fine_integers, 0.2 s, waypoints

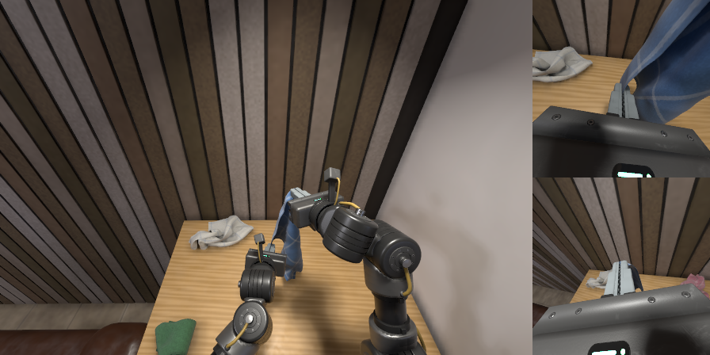R 577 -76 1214, 88 32 -34, 34 -94 0, 2. L 591 -15 965, 85 -17 -50, -19 -98 0, 2. Base. Head 0 38. Camera 136 0 1610, 79 0 -62, 0 -100 0
57707,-7635,121412,-23841,-4191,-16730,157,59090,-1528,96476,26263,-2524,15189,176,0,0,0,-3,6643

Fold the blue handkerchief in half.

57706,-10635,121412,-24123,-5001,-17557,0,59090,-528,98476,25928,-4792,16105,0,21,-1,1,-9,6650
